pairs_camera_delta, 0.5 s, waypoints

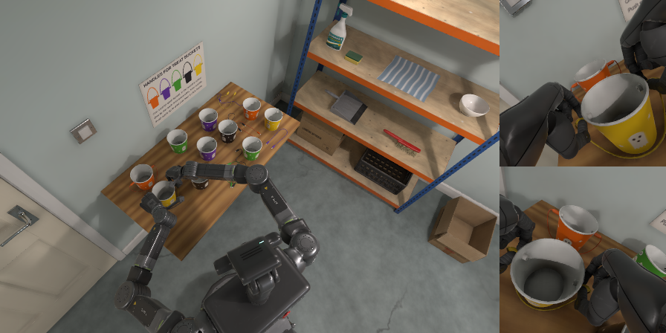R -378 88 1406, -19 63 75, -77 -57 28, 0, tips 17 36 106, 19 54 108, 6 45 63, -10 43 56, -22 41 51. L -458 165 1352, -25 17 95, 69 72 5, 0, tips 16 -37 106, 19 -54 109, 7 -45 63, -10 -43 56, -22 -42 51. Base. Camera 2143, 7 -52 -85

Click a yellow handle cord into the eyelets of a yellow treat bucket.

R: position x=-2 y=+2 z=-2 rotation rx=+0.0 ry=-0.1 rz=-0.1 thumb thumb_x=+3 thumb_y=+16 thumb_z=-8 index index_x=+4 index_y=-18 index_z=-15 middle middle_x=+0 middle_y=+0 middle_z=+1 ring ring_x=+0 ring_y=+0 ring_z=+0 little little_x=+0 little_y=+0 little_z=+0 | L: position x=+1 y=-1 z=+0 rotation rx=+0.0 ry=+0.0 rz=+0.1 grip=+1 thumb thumb_x=+3 thumb_y=-17 thumb_z=-10 index index_x=+4 index_y=+17 index_z=-13 middle middle_x=+0 middle_y=+0 middle_z=+0 ring ring_x=+0 ring_y=+0 ring_z=+0 little little_x=+0 little_y=+0 little_z=+1 | base forward=+0 left=+0 turn_left=+0.0
